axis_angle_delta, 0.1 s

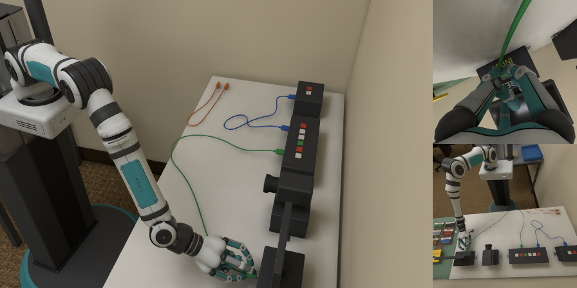R 803 -189 50, 83 19 -53, 49 23 84, 39, tips 0 28 100, 11 -8 148, 12 17 147, -20 28 147, -7 -17 147. Base. Camera 950 -762 1012, -28 70 -66, 93 37 0

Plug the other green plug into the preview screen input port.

position: 1.5 0.0 0.8; rotation: -0.21 -0.98 0.00 3.9; gripper: 4.0; thumb: 0.0 0.0 0.0; index: -2.1 1.2 -1.4; middle: 0.0 0.0 0.0; ring: 0.0 0.0 -0.1; little: 0.6 1.1 -0.4
base: 0.0 0.0 0.0
